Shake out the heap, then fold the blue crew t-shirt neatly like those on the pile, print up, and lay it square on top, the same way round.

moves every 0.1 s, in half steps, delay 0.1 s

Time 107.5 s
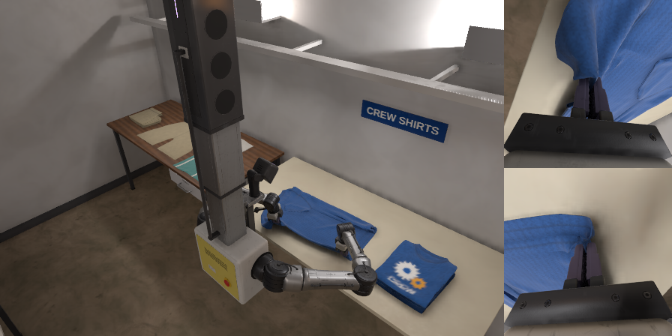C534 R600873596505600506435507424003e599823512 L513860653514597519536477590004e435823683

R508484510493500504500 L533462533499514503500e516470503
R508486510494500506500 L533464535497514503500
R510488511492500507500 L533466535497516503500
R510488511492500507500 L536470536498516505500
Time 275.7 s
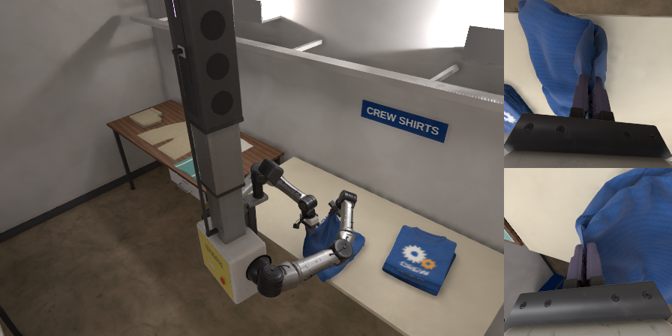C534 R588843644467586539556551435003e579818549 L554843606508599487445515582006e492786668

R449558554506500504500 L449558554506500504500e457518534
R451556555506502504500 L449556556506500504500e454516533
R449554556506504504500 L448556558508500506500e455520530
R447552556508506504500 L446554559508500506500
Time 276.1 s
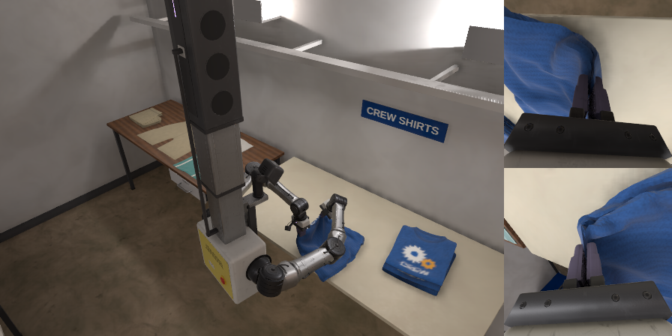C534 R578855655464584542554555436003e572824557 L544855618505599491445510583006e483790676

R446552557508506506500 L446554557508500506500
R446550559508506506500 L446552557508500506500
R449546556508506506500 L447548556509500508500
R454540552508506504500 L452542552508500506500
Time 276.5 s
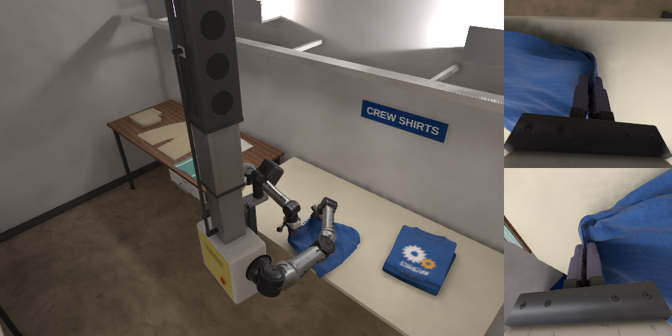C534 R566866667463580547549560437003e562829566 L532867630502600497445503584006e473795681

R463534540505506502500 L463532540508500504500e469506513
R472524531503504503500 L472524531505500502500e477504508
R486514515 L485512518e487498505
R496504506 L494506506e494502502
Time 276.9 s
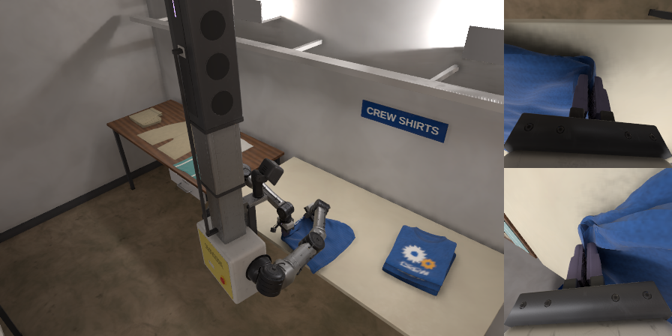C534 R558873676463577552545564438003e552830574 L524874639499600502445497584006e465797685

hold
hold
hold
hold
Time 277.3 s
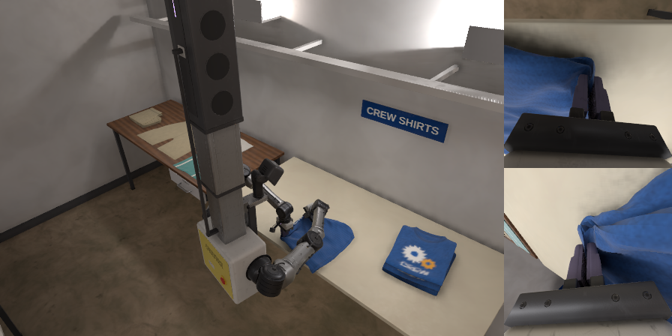C534 R558874676463577552545564438003e550830575 L523875640499600502445497584006e464797685

hold
hold
R498494501500502500525 L497504503501500502522
R498488501500500500531 L492502507501500502528
R500478500 L490488508
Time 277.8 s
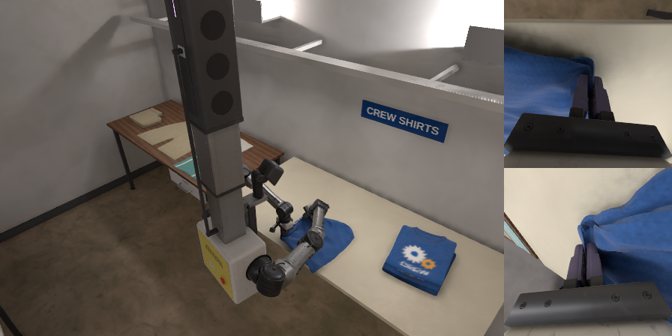C534 R558873676463577552545564437003e551830575 L523875640498600502445497584006e464797685

R500464500500500500537 L492470507502500499532
R505448496 L498448505
R511442490 L503438501
R509458490 L504456499
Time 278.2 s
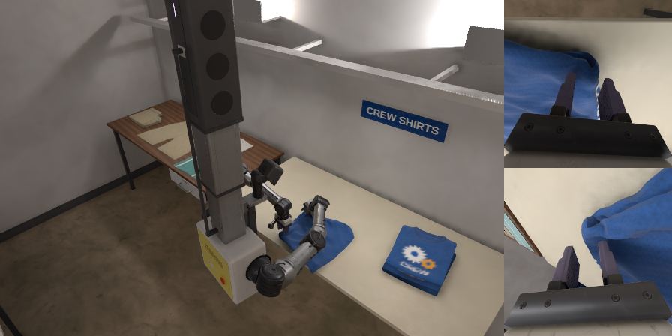C534 R558864676463577552545564437035e554828573 L522867641498600503445496583039e461794686

L501484497
hold
hold
R500500500
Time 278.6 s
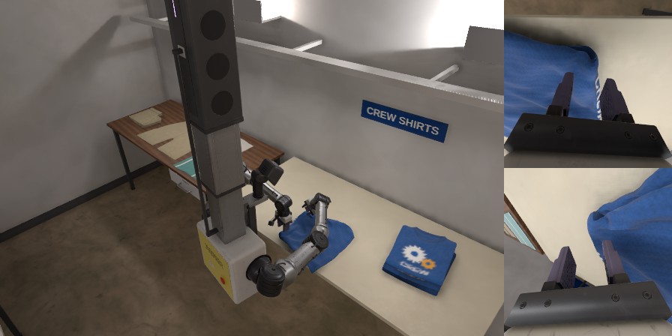C534 R559861675463577552545564437040e557826571 L522863641498600503445496583040e460792686

hold
R503500501
L503502501
hold
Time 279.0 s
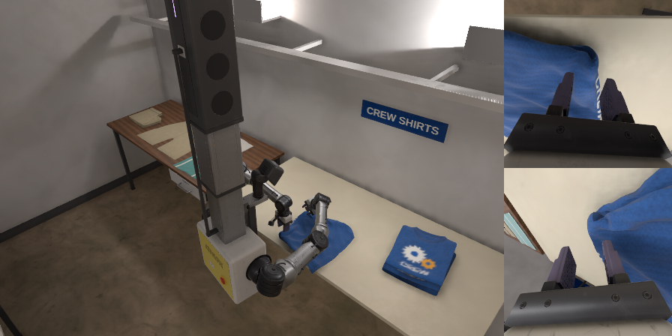C534 R559861675463577552545564437040e557826572 L522863641498600503445496583040e461792686

L500500500
hold
hold
R518490485499498498500 L513490483500498500500
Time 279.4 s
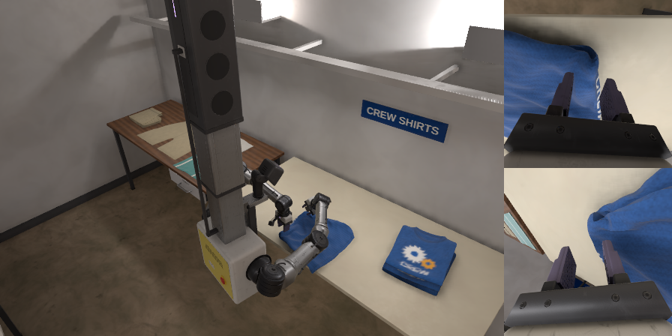C534 R559861675463577552545564437040e556826572 L522864641498600503445496583040e461792686

R538480470497496497503 L530480464500496500503e545482482
R562474453494496496500e545480470 L546472444500494500500
R572472446492494494500 L553470433500492500500
R576474438489494493500 L555472426500490500500
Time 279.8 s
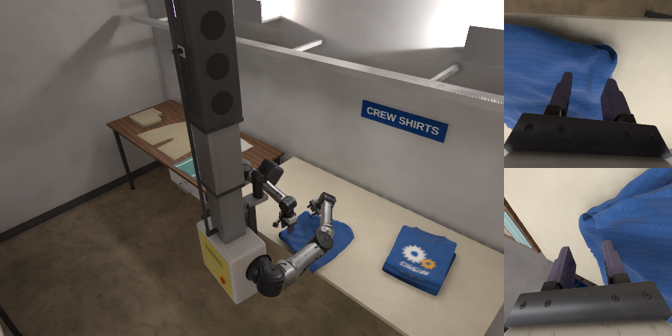C534 R568857668464579549548561437044e562824568 L529859633498600503442496582043e468789683

R573478437489492493500 L554476422500490500500
R577486433491492492500 L555482420498490501500
R578490433491492492503 L557488419498490501503e579492445
R576496432491494492500 L556494417500492500500e578494439
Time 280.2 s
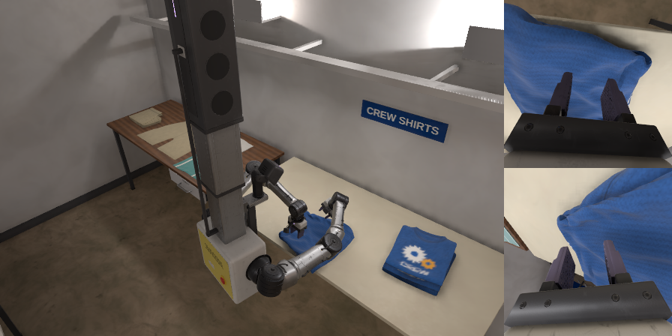C534 R584853655466584542555554436046e570821560 L540855617497600503436496577046e485787674

R574500432491496492500 L554498418502494499500e575500436
R573510430489496491500 L552506417500496500500e573506430
R573516430489496491500 L550512417500496500500
R571522431490498491500 L549520415503498501500
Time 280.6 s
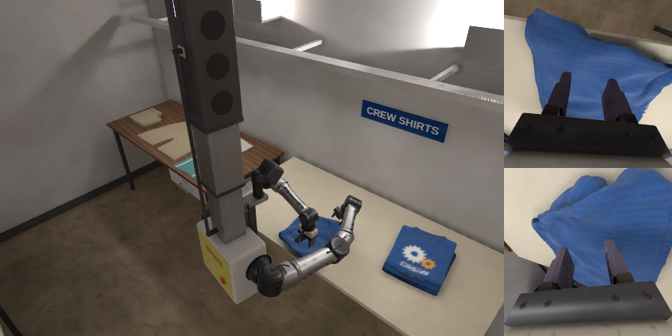C534 R600853640470589534560546434046e577819552 L552855599497600503433495574046e501786660

R571528431491498492503 L547524416503498501503
R568534432491498492500 L545528417
R561536439491498492500 L540532425500498500504
R547532452494498494500 L530528441e534520440
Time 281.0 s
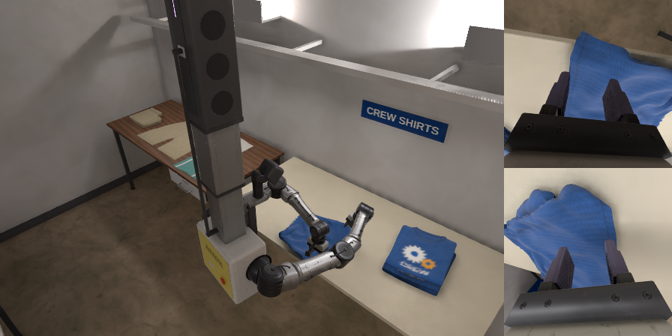C534 R613858628474592528563539433046e581819546 L561859584495600505432494573049e515791644

R534524465496498495500e509498484 L521522457500498500500
R519514481 L514512478
hold
L501500502
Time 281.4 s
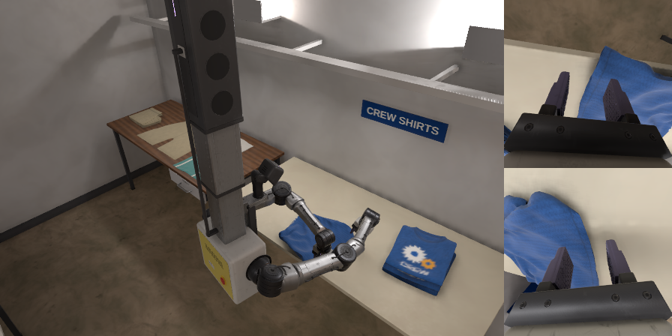C534 R621864620477594525565534432049e583819542 L566864574495600505431493572050e520795634

hold
hold
hold
hold
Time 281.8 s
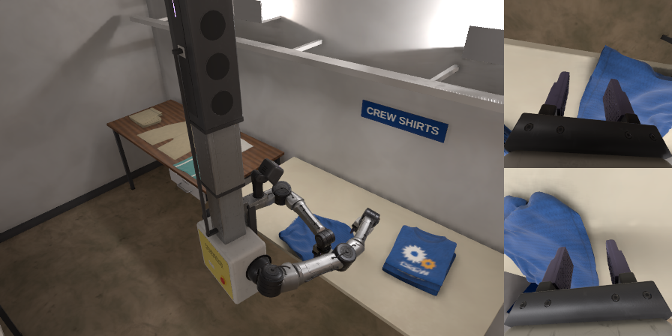C534 R621864620477594525565534432049e583819542 L566864574495600505431493572050e520795634

hold
R498500501 L498500501
L498500501
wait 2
R492508509494500496497 L492508509500500500497
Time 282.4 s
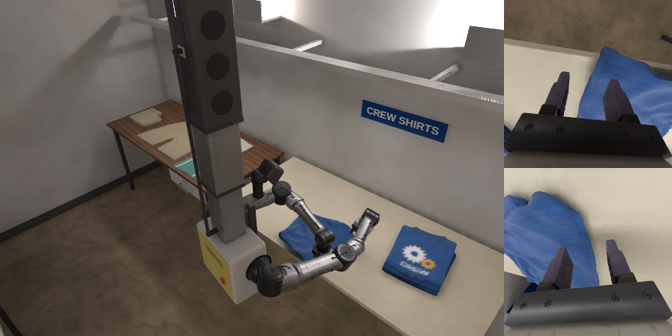C534 R620864620477594525565534432049e583820542 L566864574495600505431493572050e520795634

R486516520488500489492 L485516518
R477524531484500484500 L478524529
R476530534481500481487 L477528531
R483532523478500480500 L483530525500500500489
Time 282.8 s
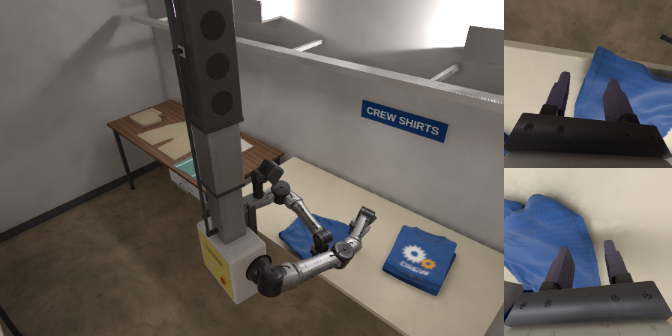C534 R619866622481596520566527430044e580819547 L564866576495600505431493572049e519796637

R490530514480500479500 L488530515
R498528505487502487500 L496528506
R500528500 L498528501
R500530500 L500528500
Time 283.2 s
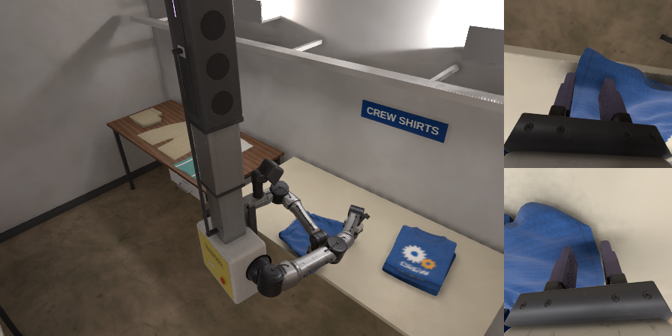C534 R615873627495600506569507428036e575820555 L560873581495600505431493572036e517799641

R500528500 L502524499
R498522501 L500520500
R500514500500500500492e497496503 L500516500500500500490
R499506503 L497510503500500500490
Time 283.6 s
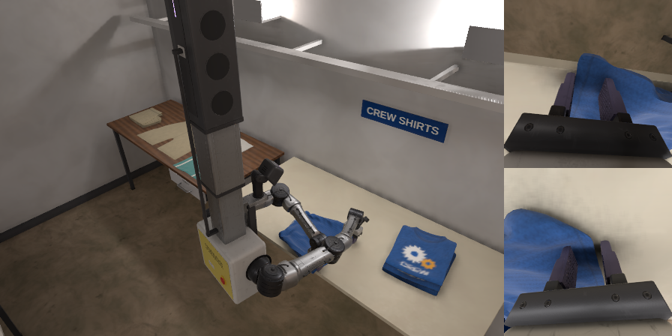C534 R615878627495600505568507427036e573822556 L560878581495600505431493572036e517803640

R498502505500500500484 L496506506500500500490
R492504507 L492506507
R492502507500500500481 L491506510
R491502505 L490506508
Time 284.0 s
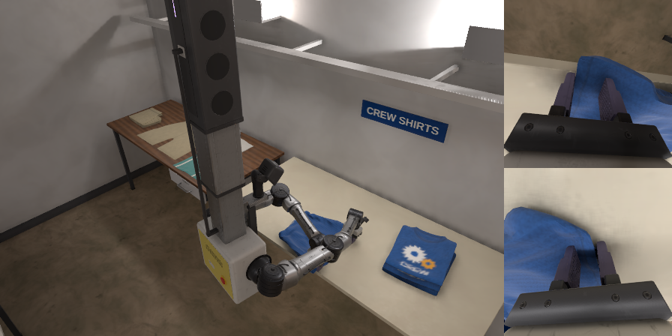C534 R615879628495600505568507427023e572821558 L560879582496600504431494572036e517803641

R491502505500500500493 L490506508e501496502
R491504505500500500494 L490506508
R491504505 L490506508
L491506505501500502490
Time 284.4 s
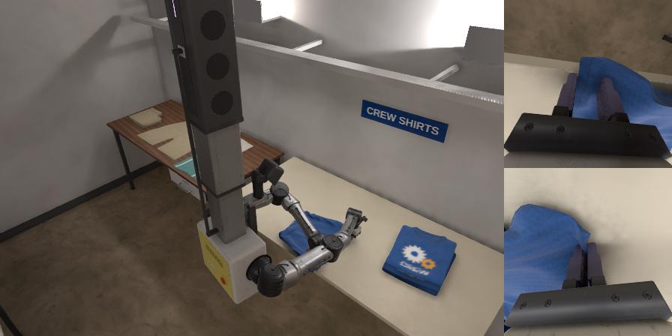C534 R614879629495600506568507427005e572821558 L559879583496600504431494572031e516802642

L495506504501500502490
L496506501501500502491
L496506501501500502491
L496506501501500502494
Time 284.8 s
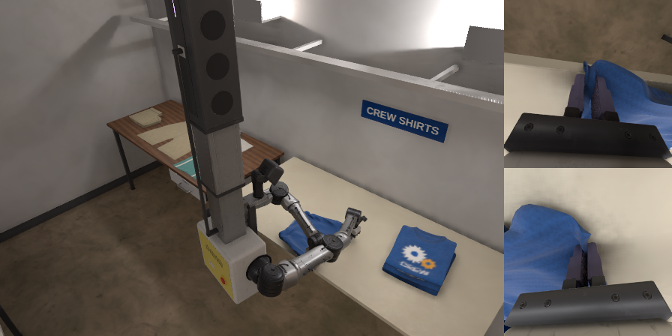C534 R613879629496600506568507427005e572821558 L558879583496600505431494572012e516802643

L496506501501500502494
L496506501500500500495
hold
hold
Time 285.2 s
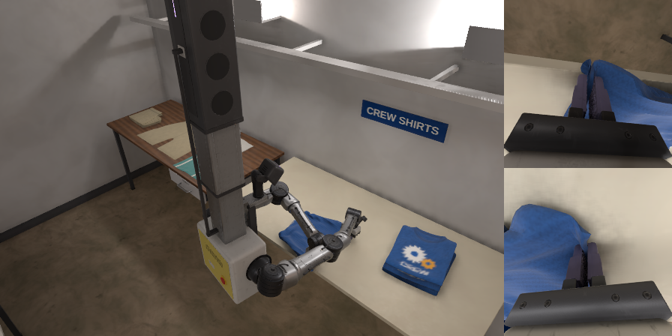C534 R613879629496600506568507427005e572821558 L558879583495600505431493572008e516802643

hold
R494494502501500504500 L494498502
R493482504504500505500 L493486504
R491468510509500508500 L492472507
R489460512510500509500 L493462511
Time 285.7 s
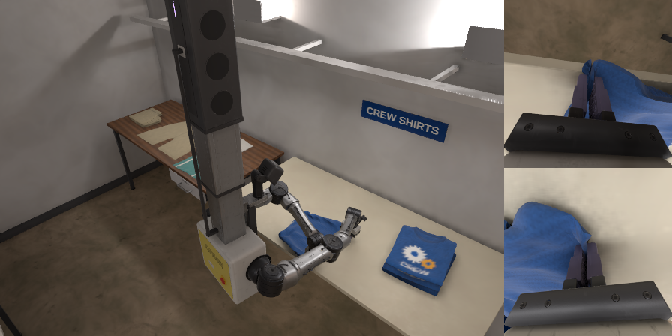C534 R612878630494600507568509428004e572821558 L557877584496600505431493572008e516801643

R488452515510500511500 L492452513
R483446519513500513500 L489448517501500502500
R479440524515500514500 L484442520
R475438526515502514500 L481438524501500502500e478452522
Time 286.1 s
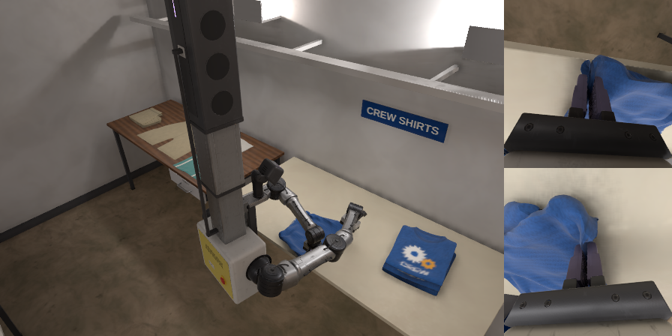C534 R609868633486598515567520429004e575818556 L556868587495600505431493572008e513795647

R472432531515502514500 L476432529503500501500
R470428536515502514500 L473430533503500503500
R466426541515502514500 L470428536
R464430542515504514500 L469430538501500504500
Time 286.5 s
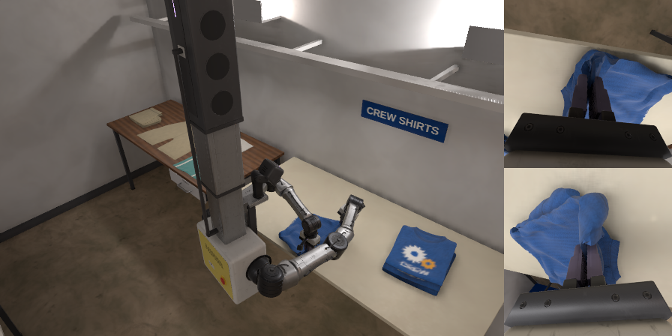C534 R605856638478594525564533431004e576814555 L551856591495600506432492572008e507785653

R464432544515504514500e489466518 L468434541
R462438545516504516500e488470519 L467440539503500503500
R463440547515504514500 L465442540
R459446548515506514500 L464446542503500503500
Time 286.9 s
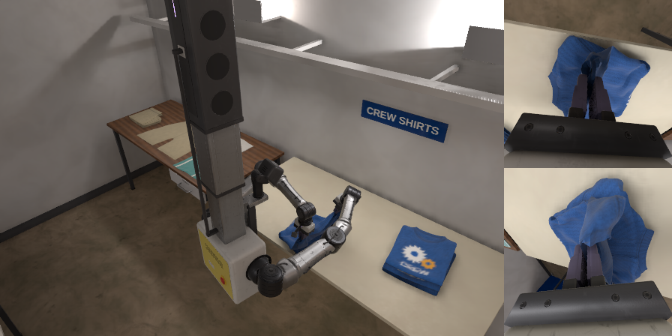C534 R596839648469588537557548434004e574808559 L544840600493599508432490572008e498776660

R459450548515506514500 L462452543
R462456545515506512500 L463458540503500503500
R470464536511506509500 L469468534
R476474527508504506500 L479476524e469482515
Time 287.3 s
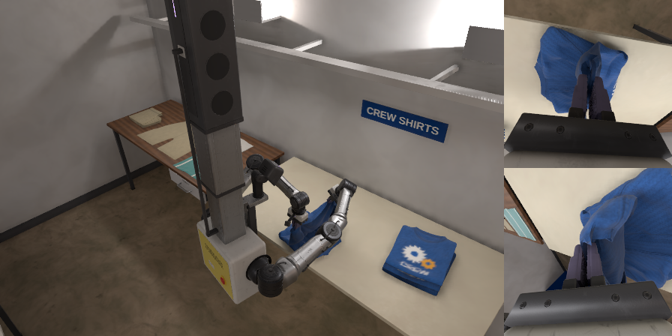C534 R588829658462580547550560438004e569804564 L536830609491599509432487572008e488771666

R486488515505502502500 L487488513
R496496506503500501500
hold
hold
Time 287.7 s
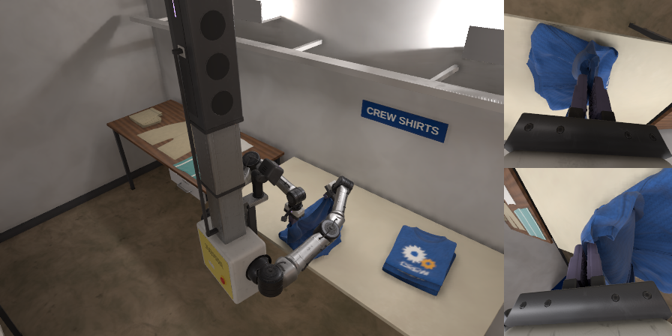C534 R585825662461577551547564439004e568803566 L533826613491599510432486572008e484769668

hold
L501500502
hold
hold
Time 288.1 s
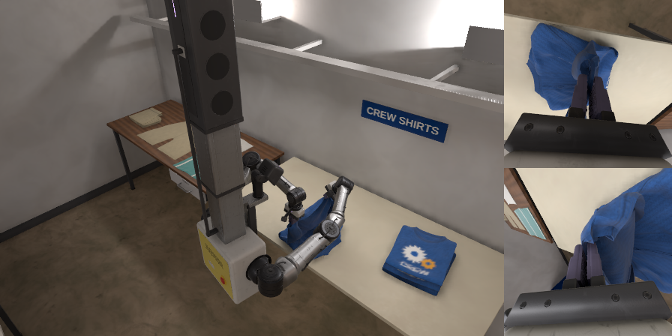C534 R585825662461577551547564439004e568803566 L533826613491599510432486572008e484769668

hold
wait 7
R489490510503502503500 L489492512501500502500
R476480523506506504500 L477482525
R461468541510510505500 L463470540503502501500
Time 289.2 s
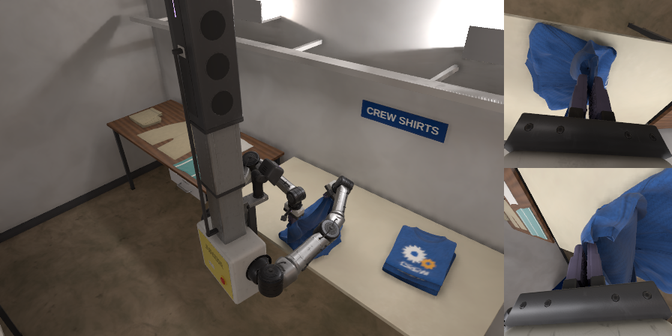C534 R584824663461575552545566440004e568803566 L532825614490599510432486572008e483768669

R454462550513512508500 L456464549
R450458551514512510500 L452460552503504503500
R453460548513512508500 L454462552
R463466540511510507500 L464468542503502503500
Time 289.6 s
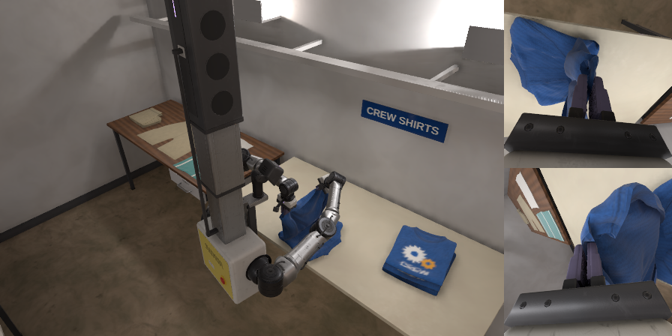C534 R575817672461569561538572442004e564802569 L524819623490599512434484573008e471766675

R474478528508508506500 L474478528
R488488515 L486490513
Le492494501
hold
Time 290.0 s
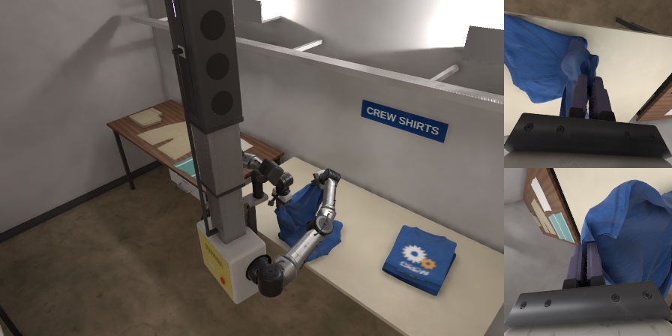C534 R569812678463564567532577444004e561802572 L518814629488598513434483573008e463766678

hold
hold
hold
hold
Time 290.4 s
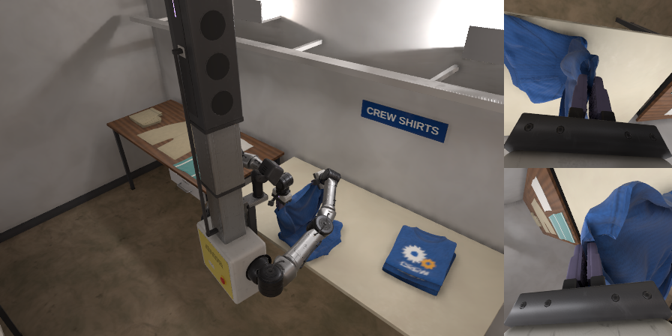C534 R569812678462564567532577444004e561801572 L518814629488598513434482573008e462765678

hold
R502500499 L502498499500502500500
R503500497
R505500496 L504500499 B500500502
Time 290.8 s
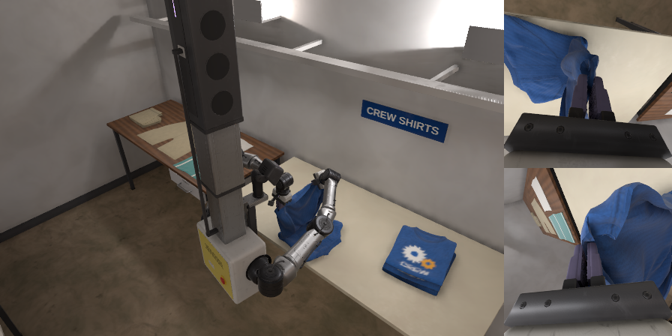C534 R569812678462564567532577444004e561801572 L518814629488598513435482574008e463765678

R507500496500502500500 L506500498 B500500503
R506500494 L506500498500502500500 B500500505
R510500492500502500500 L507500496 B500500505
R511500490500502500500 L508500493500502500500 B500500506
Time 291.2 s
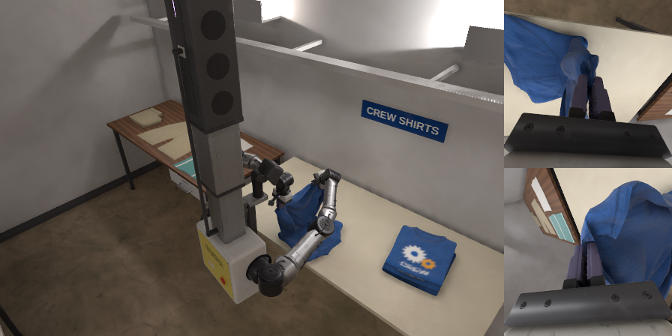C534 R569812678462564567532577444004e563802571 L518814629488598513435482574008e462765677

R515500488500504500500 L508500493500504500500 B500500507
R516500486500504500500e521500482 L510500492 B500500509
R518500485500504500500 L512500492500504500500 B500500510
R522498484500504500500 L514500491500504500500 B500500511
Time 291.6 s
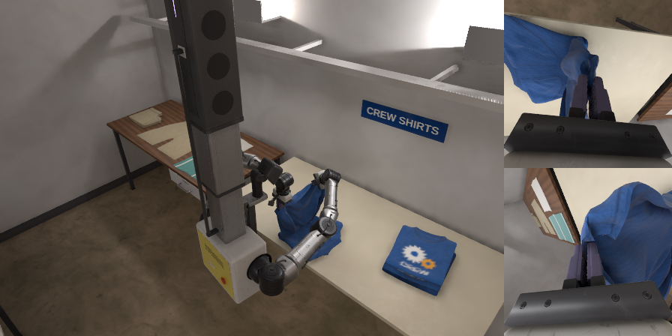C534 R570812678463564567532577444004e565803571 L518814629488598513435482574008e462765676

R523500481500504500500 L514500491500504500500 B500500511
R523500480500504500500 L514498491500506500500 B500500512
R524502479500506500500 L516500490500506500500 B500500513
R528500478500506500500 L517500488500506500500 B500500515
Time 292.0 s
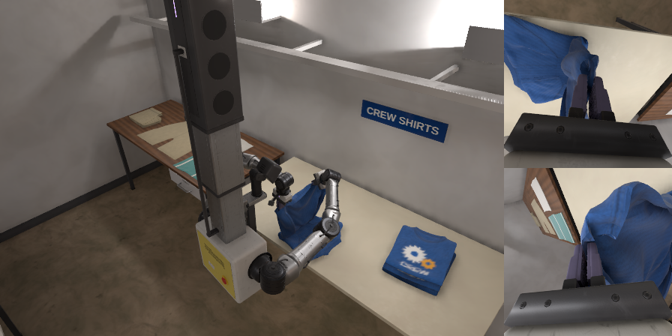C534 R570812678463564567532577444004e569804570 L518814629488598513435483574008e461764675

R529498475500506500500 L519500487500506500500 B500500516
R529498475500506500500 L521500487500506500500 B500500516
R533500474500506500500 L521500487500506500500 B500500516
R533500472500506500500 L522500484500508500500 B500500517
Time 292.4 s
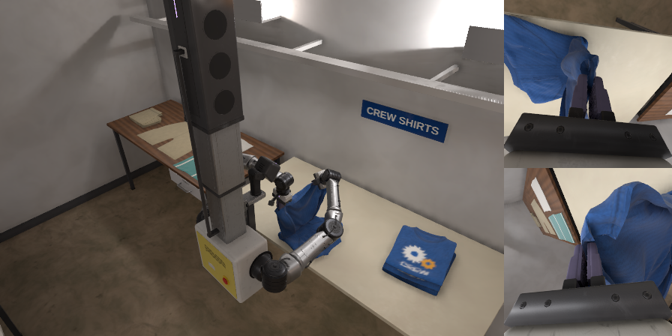C534 R570812678463564567532576444004e573806570 L518814629488598513435482574008e460764674

R535500471500508500500 L522500484500508500500 B500500519
R536500471500508500500 L524500483500508500500 B500500520
R538500468500508500500e531504462 L524498483500508500500 B500500520
R540500467500508500500e532500459 L525498481500508500500 B500500520
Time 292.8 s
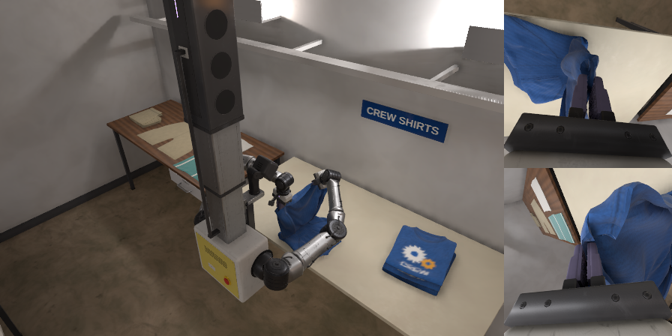C534 R570812678463564567532576444004e577807570 L518814629488598513435482574008e458764671

R541500465500508500500e531504462 L525500481500508500500 B500500521
R541500465500508500500 L525500481499508498500e526492485 B500500522
R543502464501510502500 L526500483500510500500 B500500523
R543498464501510502500 L527500480500510500500 B500500523
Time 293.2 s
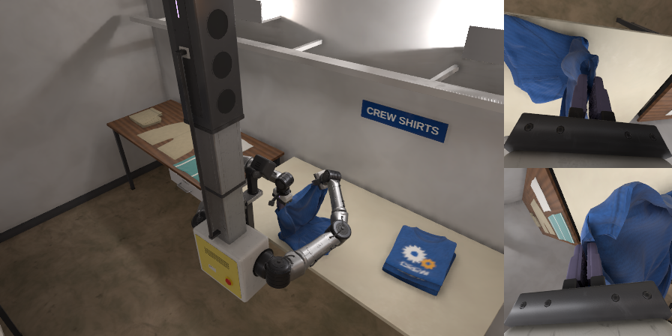C534 R570812678463564567532576444004e582808569 L518814629489599513435483574008e456764668

R544500462500510500500 L529500479500510500500 B500500524
R546500461500510500500 L529500479500510500500 B500500524
R546502461500510500500 L529500479500510500500 B500500525
R546500461500510500500 L531500479500510500500 B500500525
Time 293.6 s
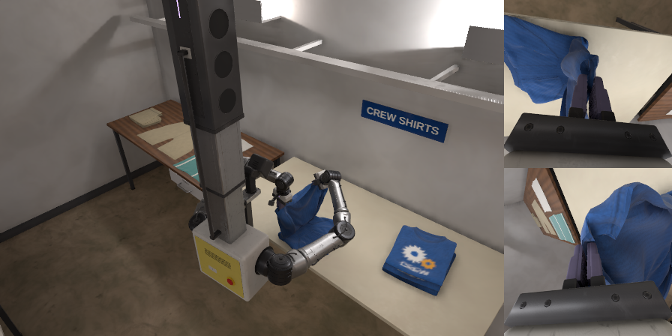C534 R570812677463564567531577444004e586810569 L518814629488598513435483574008e454763665

R546498461500510500500 L531500479500510500500 B500500525
R548500460500510500500 L531500479500510500500 B500500525
R550500460500510500500e531500454 L531500479502510499500 B500500526
R547500458500510500500e531498454 L530500477502510499500 B500500526
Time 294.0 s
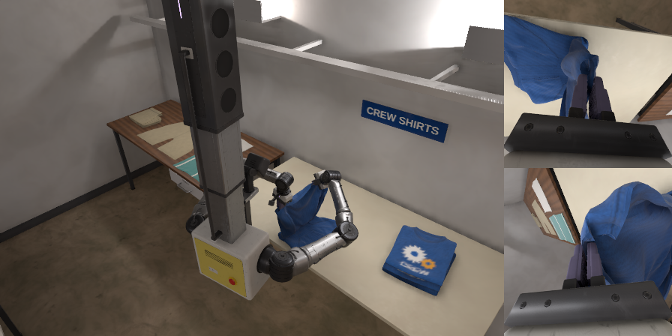C534 R570812677463564567531577444004e590812570 L519814629488598513435483574008e452764662

R549500458500510500500 L530500477499510498500 B500500526
R549500458500510500500 L531498479499510498500 B500500526
R550500460500510500500 L533500478500512500500 B500500526
R549500458500510500500 L532500476500512500500 B500500526
